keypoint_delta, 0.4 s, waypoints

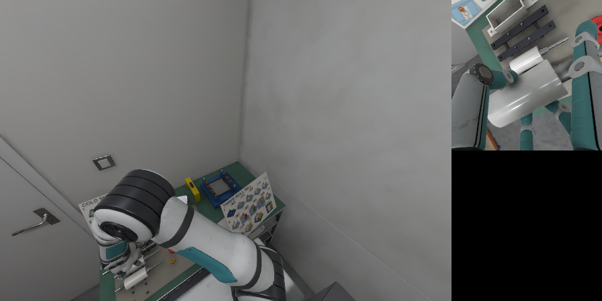R -442 814 253, -28 94 22, 58 35 -74, 49, tips 0 -33 146, 95 -31 143, 18 27 146, -19 26 146, -94 -31 143. Base. Camera 1033, 0 60 80, 100 0 0

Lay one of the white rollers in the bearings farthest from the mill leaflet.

R592484638501499494476492511t500526487i504499497m496480492r506477490l499500500
